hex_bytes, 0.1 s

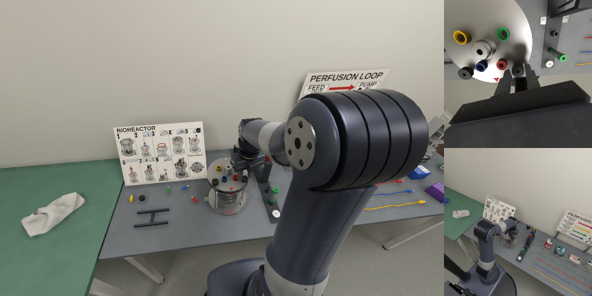R 89 542 411, 0 100 0, 94 0 34, 31. Base. Head -7 44. Camera 763, 0 69 72, 100 0 0

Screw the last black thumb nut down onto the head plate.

8107E07638007FE7D694C800800800800800
